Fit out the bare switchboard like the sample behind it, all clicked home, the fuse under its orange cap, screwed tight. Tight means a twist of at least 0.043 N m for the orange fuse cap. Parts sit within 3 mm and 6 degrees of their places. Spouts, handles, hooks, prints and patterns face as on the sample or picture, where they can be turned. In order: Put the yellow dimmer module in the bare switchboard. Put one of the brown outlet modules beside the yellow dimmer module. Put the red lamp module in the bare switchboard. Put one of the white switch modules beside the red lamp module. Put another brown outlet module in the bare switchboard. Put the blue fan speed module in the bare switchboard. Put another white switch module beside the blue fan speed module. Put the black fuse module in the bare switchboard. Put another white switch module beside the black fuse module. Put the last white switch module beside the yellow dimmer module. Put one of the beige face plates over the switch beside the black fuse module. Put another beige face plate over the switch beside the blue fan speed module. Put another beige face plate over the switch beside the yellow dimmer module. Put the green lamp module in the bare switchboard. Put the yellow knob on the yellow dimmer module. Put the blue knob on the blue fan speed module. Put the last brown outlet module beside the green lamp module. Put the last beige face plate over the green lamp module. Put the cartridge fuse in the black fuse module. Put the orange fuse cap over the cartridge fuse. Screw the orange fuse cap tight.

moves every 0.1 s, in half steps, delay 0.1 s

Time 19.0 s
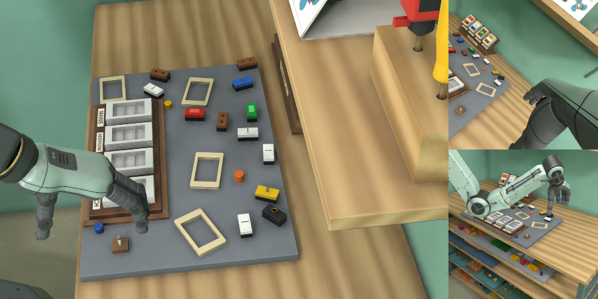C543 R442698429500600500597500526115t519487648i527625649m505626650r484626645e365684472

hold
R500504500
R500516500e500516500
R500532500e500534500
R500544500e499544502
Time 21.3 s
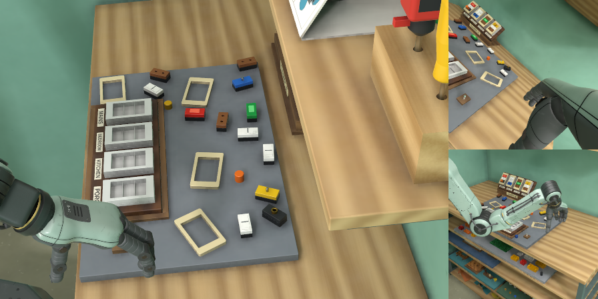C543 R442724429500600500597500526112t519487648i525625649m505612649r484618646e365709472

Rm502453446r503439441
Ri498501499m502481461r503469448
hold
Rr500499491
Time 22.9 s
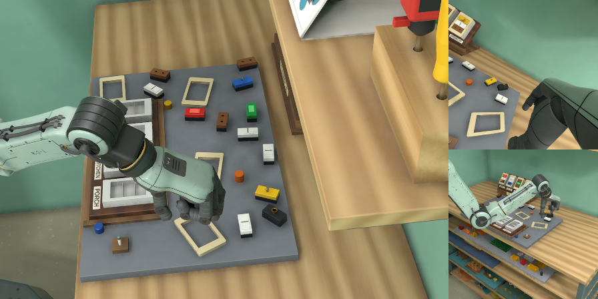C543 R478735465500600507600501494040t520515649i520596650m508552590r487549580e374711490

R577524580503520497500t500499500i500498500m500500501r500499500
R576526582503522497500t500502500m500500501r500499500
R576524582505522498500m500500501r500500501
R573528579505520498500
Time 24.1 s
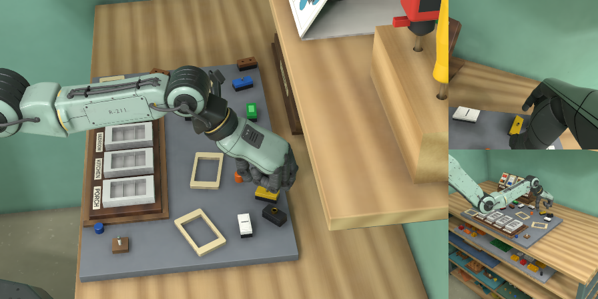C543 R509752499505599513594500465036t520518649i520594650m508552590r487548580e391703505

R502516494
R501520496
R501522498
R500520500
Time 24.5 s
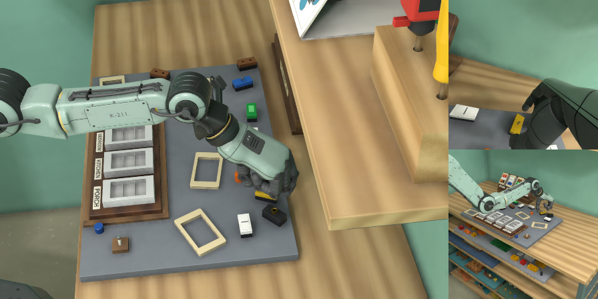C543 R510755498505599513594500465036t520518649i520594650m508552590r487548580e391703504

R500516500t500503500i500498500
R500510500t500507500i500494500
R500506500t500510500i500491500
Rt500511500i501489500
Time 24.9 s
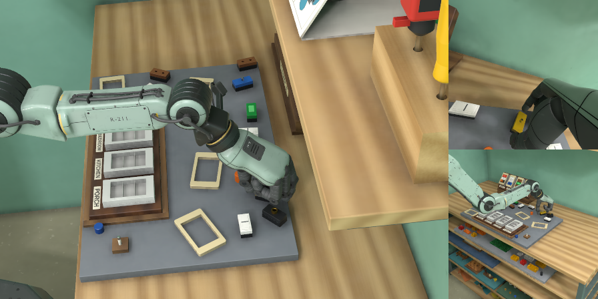C543 R510758498505599513594500465030t520522649i520590650m508552590r487548580e391703504

Rt500503499i500496499r500500499
Rt500506498i500493498m500500497r500500497
Rt501511497i501489497m500499496r500500496
Rt501513498i502488498
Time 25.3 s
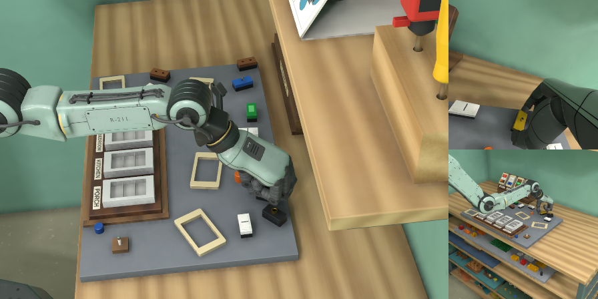C543 R510759498505599513594500465023t520526648i520585650m508552588r487548578e391703504

Rm500500496r500500496
R498496499m500500496
R496478500500502500500m500500496r500500497
R491456501500506500500m500500496r500501497
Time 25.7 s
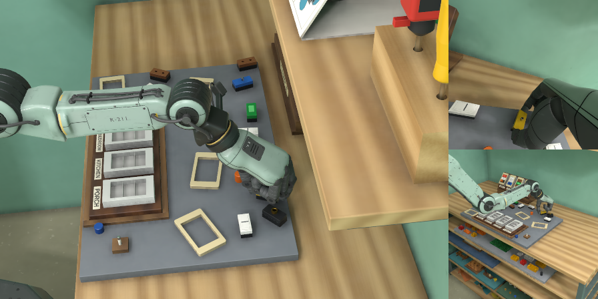C543 R509758498505599513593500464022t520528649i520585650m508552583r487548574e391703504

R473436503500514500500
R450428503500524500500m500500496r500501497
R427448502500536500500
R411476503499546502500m500501497r500501497
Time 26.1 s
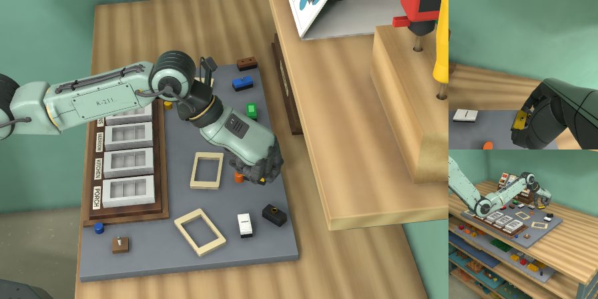C543 R502744498508599512587499451022t520528649i520585650m508552579r487550570e386706506

R404492505501550503500
R402498506501550503500
R402502504499550502500m500501499r500501499
R402502504499550504500
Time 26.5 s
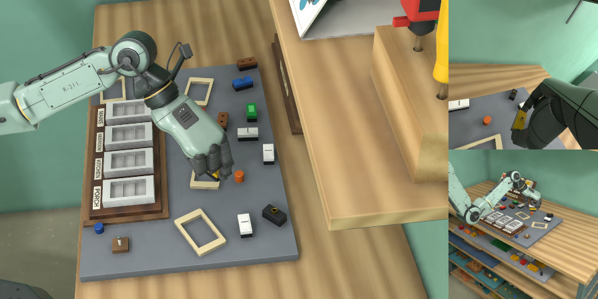C543 R481742500512599509563499423022t520528649i520585650m508553576r487551568e372714511

R402502504499548504500
R404504505499548502500
R407506504501548503500
R413510504500546504500
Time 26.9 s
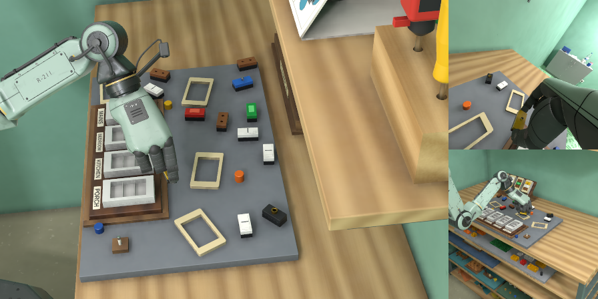C543 R460742501515599504531499405023t520528649i520585650m508554576r487551567e360718513

R435520503499534504500
R463524503499520502500
R483518500
R496506499501502503500
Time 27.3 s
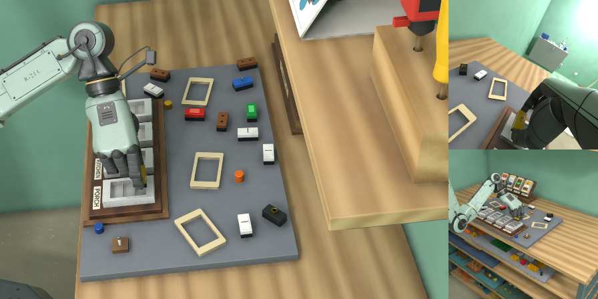C543 R447746501515599501510500400023t520528649i520585650m508554576r487551567e353719513

R500502500
R500500500499500502500
hold
hold
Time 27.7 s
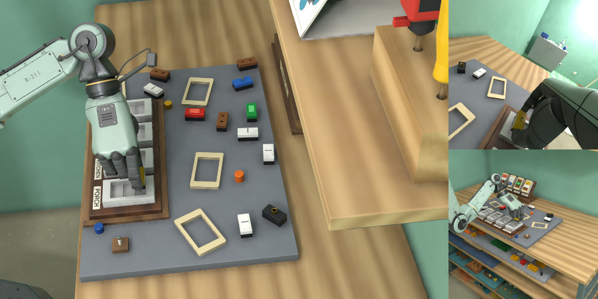C543 R447746501514599501509500400023t520528649i520585650m508554576r487551567e353719513

R499502502500502500500
R499506504
R499510504499502502500
R499516502
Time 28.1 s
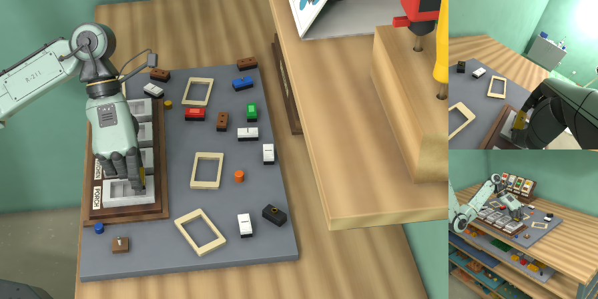C543 R447747501513599501508500400023t520528649i520585650m508554576r487551567e353719514

R500516500
R500516500
R500512500
R498510499
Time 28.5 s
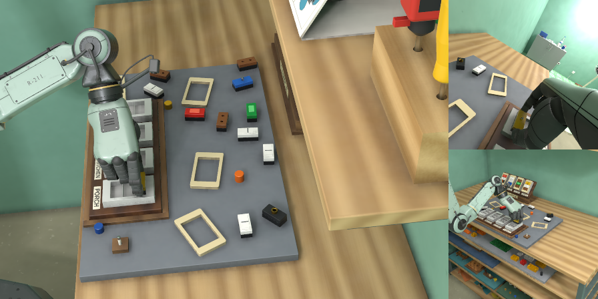C543 R447750501513599500508499400023t520528648i520585650m508554576r487551567e353719514

hold
R500506500502500501500
hold
hold
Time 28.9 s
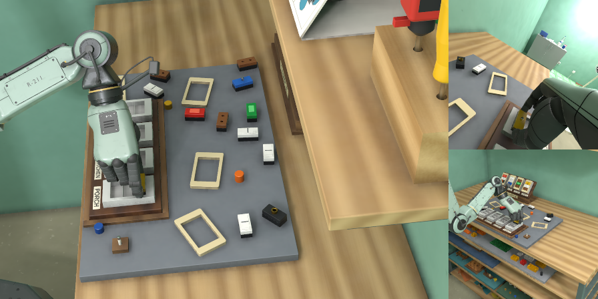C543 R447751501513599501508500400023t520528649i520585650m508554576r487551567e352719513

R499502502t502508498i501491498
Rt500503500i500497500
Rt500499500i500501500
hold
Rt500499500
Rt500499500i500501500
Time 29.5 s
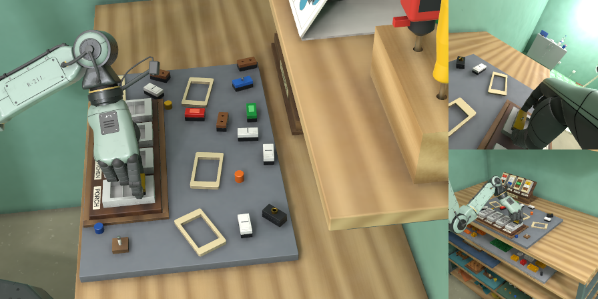C543 R447751502513599501508500400025t520527649i520588650m508554576r487551567e352719513

Rt500497500i500502500
Rt500496500i500503500
Rt500497500
Rt500498500i500501500m500499505r500499504
R500498500m500499507r500499506
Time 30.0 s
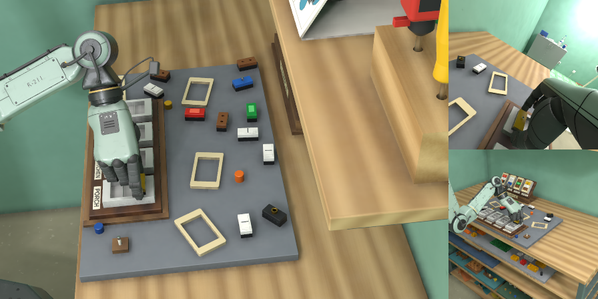C543 R447752502513599501508500400030t520523649i520590650m508554576r487551567e352719513

R500488500m500500507r500499506
R501480498t500502500i499498500m500500510r500498509
R501480496499500502500t500506500i499495500
R504482495498500506500t500509500i500492500
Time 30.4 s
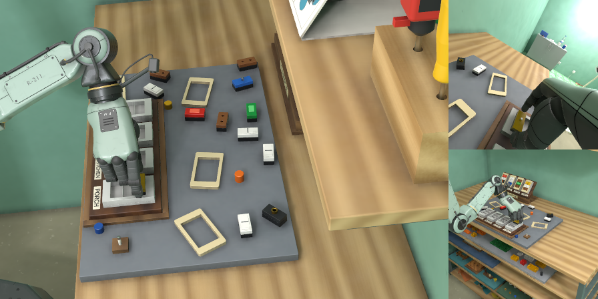C543 R447749501513599501508500400030t520523649i520590650m508553584r487550575e353719513

R506490496499500508500t500511500i501490500
R504498500499500508500t500510500i501489500
R502502501499500508500t500506500i501492500
R500500500499500508500t500502499i501495499m500500499r500500499
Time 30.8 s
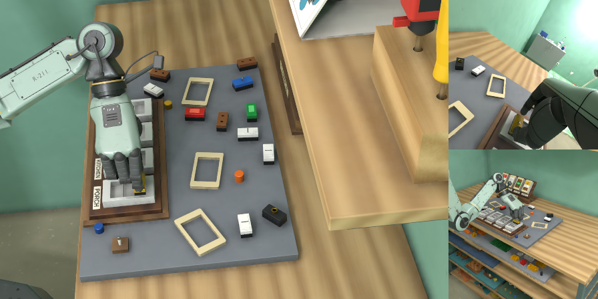C543 R448747501508600501508500400013t520534649i520580650m508553590r487548580e357718514

R501500498499500508500t500498500i500498500m499500500r500500501
R503502499500500506500t500501500i500497500r500500501
R502502501t500502501r500500501
R500500500499500502500t500504500
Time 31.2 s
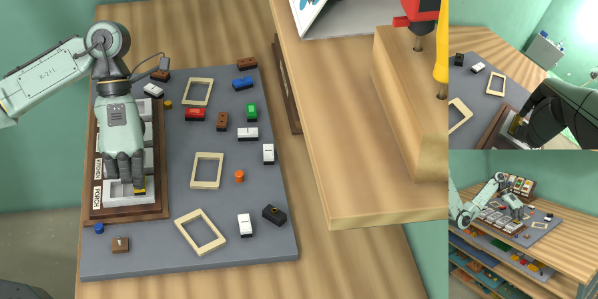C543 R448747501502600500508500400009t520536648i521575650m507553589r487548580e360717515

R500500500t500501499i500497499m501500500r500500499
R500504500t500507498i501492498m501500498r500500497
R497508501m501500496r500500496
R496512500t500505499
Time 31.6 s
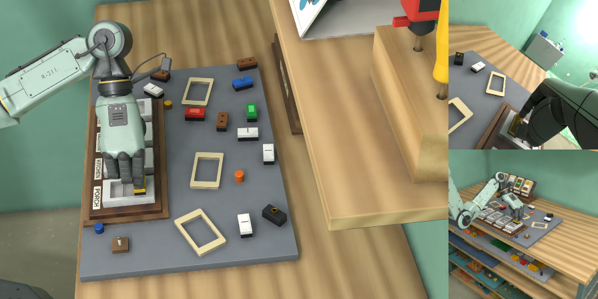C543 R448747501501600500508500400004t520539648i521573650m508553589r487548579e360717515

R495518502m500500496r500500497
R495526502m500500497r500501497
R497532501m500500497
R500538500r500501498
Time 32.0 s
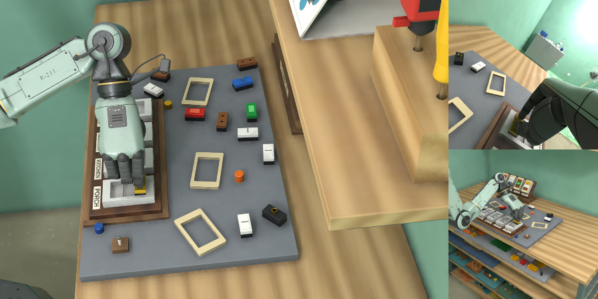C543 R448748501502600500508500400000t521544647i522568649m508553584r487549575e359717515

R500538500
R501538503
R501540503
hold
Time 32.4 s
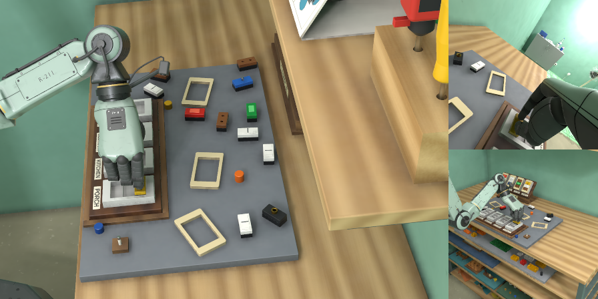C543 R447749500503600500507499400000t520543647i522567648m508553583r487550573e359717514

hold
R500508511500496504500t500499501i500502501r500500501
R502480524501492503500t499489502i498512502m500500503r500499503
R503468561501480496500t499479502i498522502m500499505r500499506
R499468600502470490500t500477501i498524500r500499506
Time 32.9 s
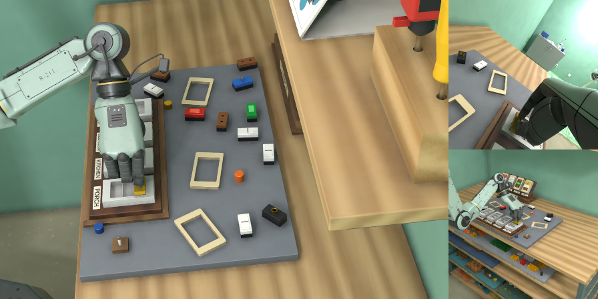C543 R448748503502600500510500401001t520541648i522570649m508553583r487549574e359718515

R495484618502464488500t500484500m499499504
R498496619505462487500m499500503
R503502618509462488500m500501502
R503502618508462490500m500501501
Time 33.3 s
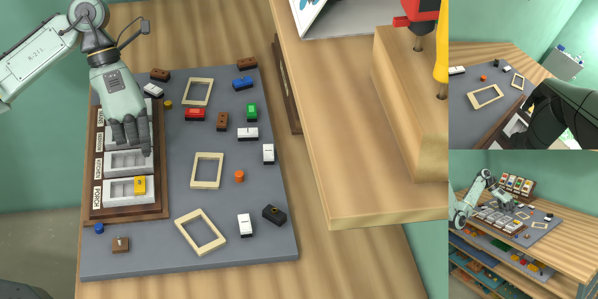C543 R448744527511599503535499406034t520519649i520593650m508551589r487548580e354719519

R500500620508462490500
R499500621511460489500
R500502620511460489500
R502502616512462490500
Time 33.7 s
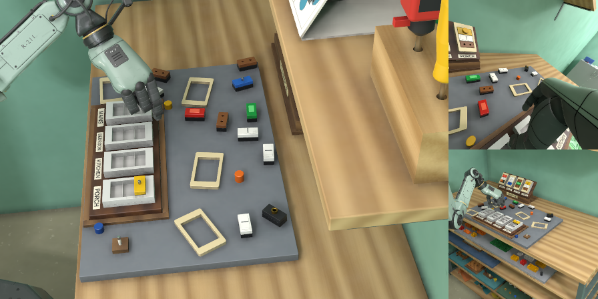C543 R449744553516598512560499420036t520518649i520594650m508552590r487548580e352719522

R503500617512462490500
R503502618512462492500
R502510616514462492500
R503518606513466494500
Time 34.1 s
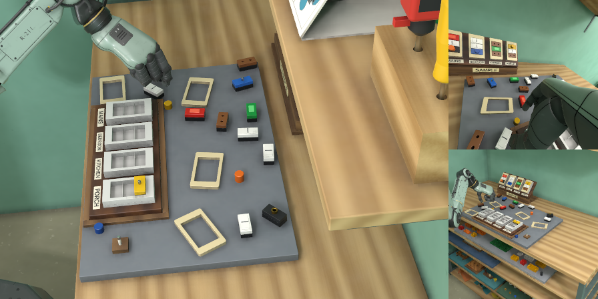C543 R450744580518596523580499440036t520518649i520594650m508552590r487548580e352718526

R503532578510474495500
R501538548508484496500
R500528522505492498500
hold
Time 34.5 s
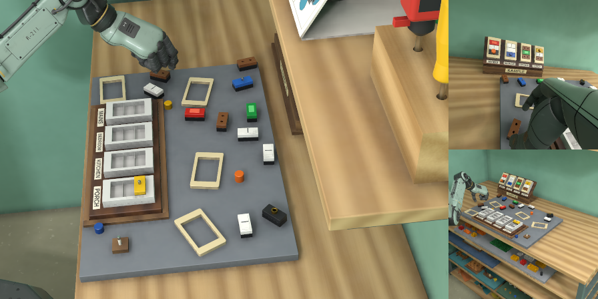C543 R450750598516593532590500457036t520518649i520594650m508552590r487548580e353717529

hold
hold
R501508498
R501516498
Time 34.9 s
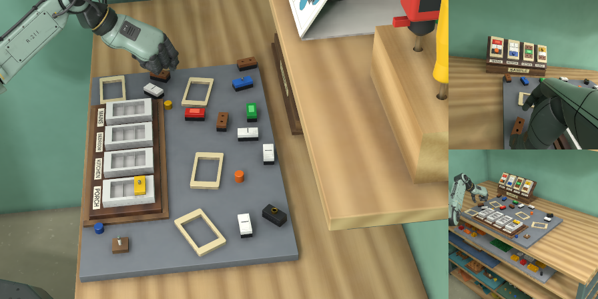C543 R450752598516593534591500458036t520518649i520594650m508552590r487548580e352717528

R500520500
R500522500
R500520500
R500516500t500502500i500499500
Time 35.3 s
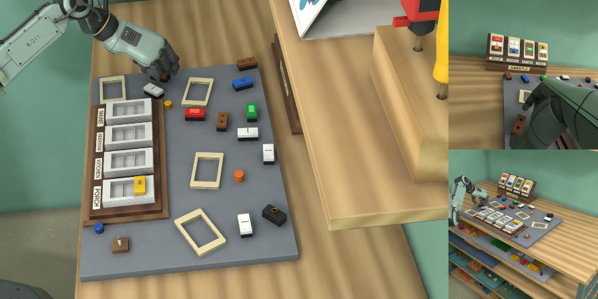C543 R450756598516593534591500458036t520518649i520594650m508552590r487548580e352718528

R500510500t500506500i500495500
R500506500t500509500i500492500
Rt500511500i500490500
R500502500t499500500i500500501
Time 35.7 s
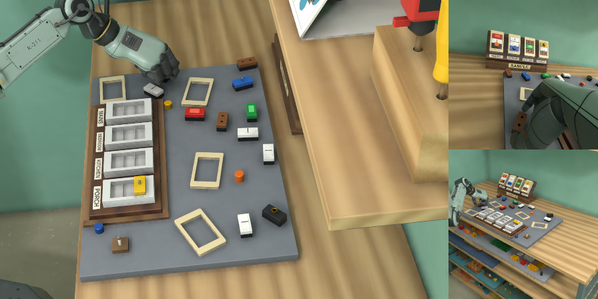C543 R450758598516593534591500458029t520523649i520590650m508552590r487548580e352718528

Rt500503499i500496499m500500498r500500498
Rt501507498i501492498m500499496r500500496
Rt501513498i501486498
Ri501489498m500500496r500500496
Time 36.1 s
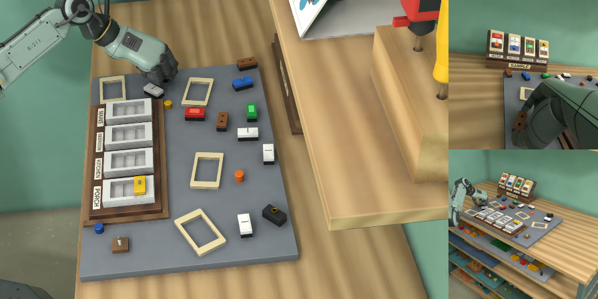C543 R450759598516593534591500458023t519527648i520586649m508552588r487548578e352718528

R500494500m500500496r500500497
R499474497t501512498i502489498m500500496r500500497
R498452489500504500500m500500496r500500497
R496434466500510500500m500500496r500501497
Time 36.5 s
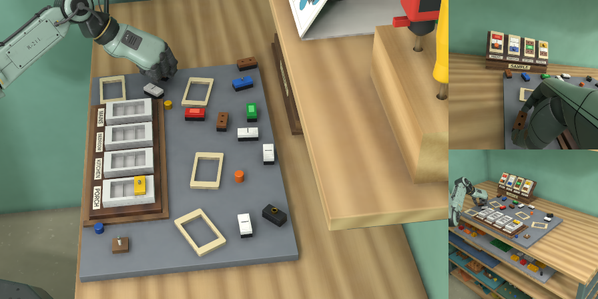C543 R450756598516593534591500458022t520527648i520585650m508552583r487548574e352718528

R492428441500518500500
R487452414499526502500m500500497r500501497
R483480396499532502500
R482496389500536500500m500501498r500501497
